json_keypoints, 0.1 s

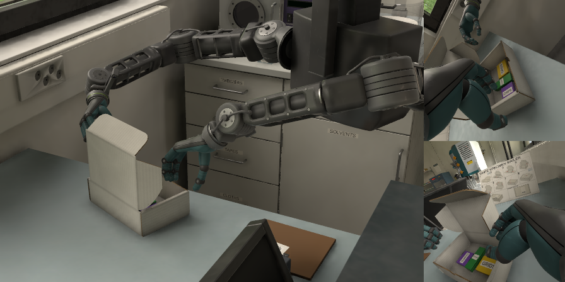R 584 -302 149, -12 83 -55, 97 22 13, 19, tips 16 32 123, 21 66 124, 4 68 125, -13 70 121. L 536 -30 117, 31 0 -95, -24 97 -8, 54, tips 15 -12 124, 21 -81 125, 4 -81 125, -13 -81 122. Base. Camera 1294 1048 859, -55 -71 -43, -79 62 -1
{"right": {"points": [598.3, -401.2, 214.9, 565.4, -305.9, 146.9, 603.5, -297.2, 151.9], "thumb": [16.0, 32.4, 122.7], "index": [21.0, 65.7, 124.2], "middle": [3.7, 67.7, 124.6], "ring": [-12.6, 70.4, 121.5]}, "left": {"points": [498.2, -29.4, 231.1, 527.2, 6.1, 114.2, 544.8, -65.3, 120.2], "thumb": [15.1, -12.3, 124.2], "index": [21.1, -81.2, 125.1], "middle": [4.2, -81.0, 125.2], "ring": [-12.5, -81.3, 121.6]}, "base": [0.0, 0.0, 0.000]}

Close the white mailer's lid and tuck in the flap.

{"right": {"points": [592.7, -385.4, 225.8, 552.4, -308.3, 139.2, 597.9, -287.9, 151.5], "thumb": [14.9, 23.5, 124.9], "index": [21.0, 69.9, 125.7], "middle": [3.7, 70.4, 125.7], "ring": [-12.6, 70.1, 121.4]}, "left": {"points": [514.6, -5.4, 239.7, 523.9, 19.1, 116.9, 556.9, -45.8, 128.6], "thumb": [15.4, -11.7, 124.3], "index": [21.1, -81.3, 125.1], "middle": [4.3, -81.0, 124.9], "ring": [-12.5, -81.7, 121.6]}, "base": [-0.1, -0.1, 0.000]}
